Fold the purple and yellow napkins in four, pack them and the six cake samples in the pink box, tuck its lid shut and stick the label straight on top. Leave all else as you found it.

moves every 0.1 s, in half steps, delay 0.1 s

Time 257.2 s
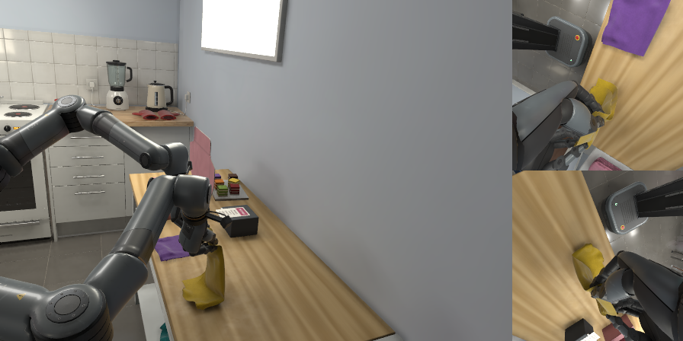C519 R484628459544552573443579478000t515542624i524551625m506553626r487548621e448600351 L476626486583554484556421523000t517458623i524445624m506448625r487452621e369561521

hold
hold
hold
R493490497501498502500 L492488496501498502500
R488482496 L488478493499498503500e490484492
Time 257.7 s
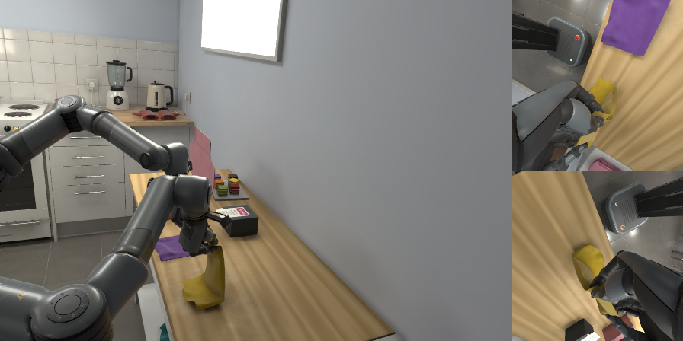C519 R485628459544552573443579478000t515542624i524551625m506553626r487548621e448600351 L476626486583554484556421523000t517458623i524445624m506448625r487452621e370561521

R484478494501496502500 L486474493499498503500
R484478494501496504500 L484472491501498504500
R485478496 L484474491501498504500
R486480497501498502500 L487476492502498503500
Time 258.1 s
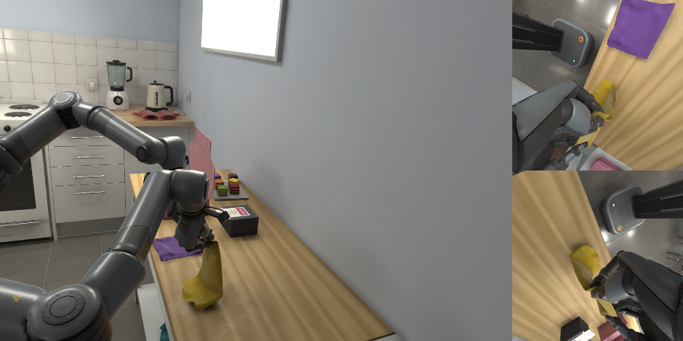C519 R481623458541553575442578477000t515542624i524551625m506553626r487548621e448599350 L473621484582556486558422524000t517458623i524445624m506448625r487452621e367558520

R485480496502496503500 L486474493502498503500
R486478493501496504500 L486472493501498502500
R485478496501496504500e498486494 L486474493499496503500e493494500
R485480496 L486476493501496504500e493486493
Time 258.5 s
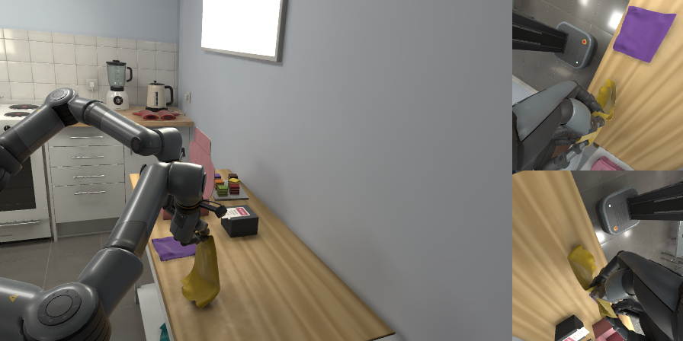C519 R478619457538553576440577476000t515542624i524551625m506553626r487548621e447598349 L470615482581558487559423524000t517458623i524445624m506448625r487452621e365556520

R482480495502496503500 L484474491501498504500
R480480492502496506500 L482474488502496506500
R480482492503496508500 L479474487503496508500
R481482493503494508500 L481474489502496506500
